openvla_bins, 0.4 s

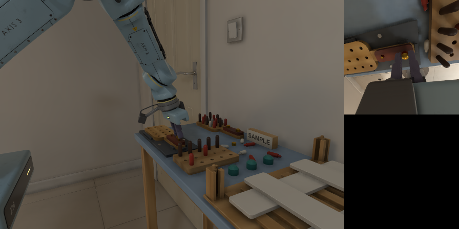R 17 59 708, 28 91 32, 42 19 -89, 13. Base. Camera 278, -4 -97 -23

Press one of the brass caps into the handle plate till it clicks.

128 140 131 128 128 128 0 128 128 128
